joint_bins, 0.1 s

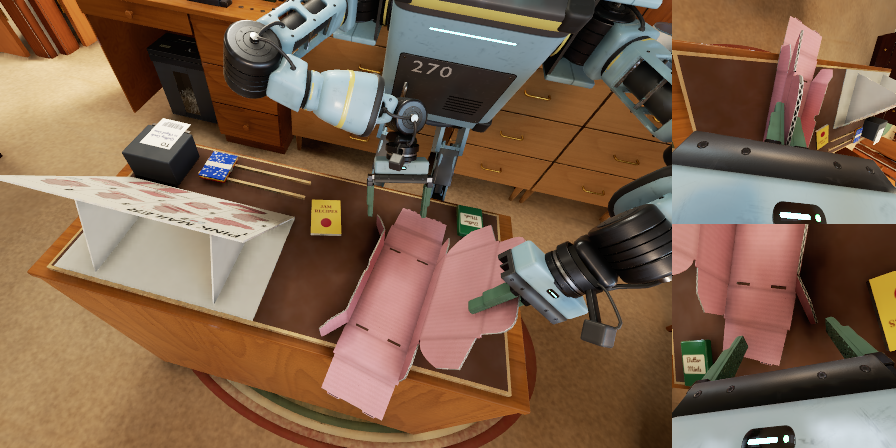R joints 114 27 -111 132 40 -76 107, 406 -53 56, 47 18 -87, 19 -98 -11, 110. L joints 115 28 -86 73 101 -63 34, 650 86 165, 18 -50 -85, -17 -86 48, 3. Torso joints 385. Base. Camera 894 -115 625, -58 -9 -81, -25 97 7

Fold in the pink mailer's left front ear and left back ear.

127 121 131 120 131 128 127 254 128 128 128 128 128 128 128 1 128 128 128 128
